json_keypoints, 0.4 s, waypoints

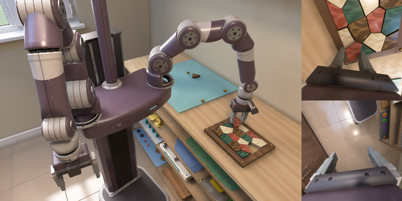R 248 -301 1067, 0 0 -100, 26 96 0, 94. L 330 481 909, 0 0 -100, -60 -80 0, 44. Base. Camera 680 -346 1645, -63 48 -60, 62 78 -2
{"right": {"points": [248.1, -301.4, 1187.2, 233.0, -355.9, 1067.0, 263.1, -246.0, 1067.4]}, "left": {"points": [329.7, 481.3, 1029.0, 310.2, 455.7, 909.0, 348.9, 506.7, 908.9]}, "base": [0.0, 0.0, 0.000]}

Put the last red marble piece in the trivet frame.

{"right": {"points": [247.9, -301.4, 1187.2, 233.0, -355.9, 1066.9, 263.0, -245.9, 1067.4]}, "left": {"points": [329.0, 481.9, 1020.5, 311.1, 458.2, 900.6, 346.9, 505.3, 900.5]}, "base": [0.1, 0.0, 0.000]}
